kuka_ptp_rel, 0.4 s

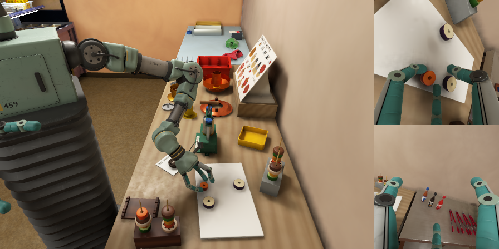R joints 46 20 -23 136 70 -83 140, 500 -5 506, 63 77 -7, 76 -63 -14, 142, tips 0 -82 147, 71 41 147, -71 41 147. L joints 18 73 -71 120 22 -88 -37, 356 483 45, 53 45 -72, 55 47 69, 48, tips 0 32 146, 28 -16 147, -27 -16 147. Torso joints 480. Base. Camera 886 129 764, -73 38 -57, 47 88 -2

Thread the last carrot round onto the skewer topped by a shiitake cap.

R: PTP_REL {A1 -0.01, A2 0.03, A3 0.02, A4 0.05, A5 0.02, A6 -0.01, A7 0.03}
L: PTP_REL {A1 -0.21, A2 -0.28, A3 -0.02, A4 -0.26, A5 -0.29, A6 0.01, A7 0.13}
L: GRIP(42.8)
L: SET_thumb({thumb_x 0.0, thumb_y -4.4, thumb_z 0.2})
L: SET_index({index_x -3.9, index_y 1.9, index_z -0.5})
L: SET_middle({middle_x 4.3, middle_y 1.8, middle_z 0.5})
